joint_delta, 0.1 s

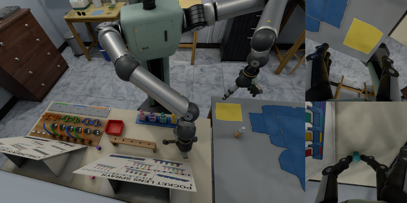R joints 97 -12 -128 49 -63 32 -21, 619 42 787, -3 0 -100, -100 4 3, 18, tips 0 -18 145, 23 101 130, 0 18 147, -23 99 133. L joints 138 68 -141 121 -78 11 -130, 419 393 890, -1 0 -100, 4 -100 0, 126, tips 0 76 145, 23 -74 147, 0 -74 147, -23 -74 147. Torso joints 647. Base. Camera 872 -58 1557, -61 -1 -79, 14 98 -12

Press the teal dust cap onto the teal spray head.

R514505507511492503501484t500503499i500495504m500494498r500500500 B500500500
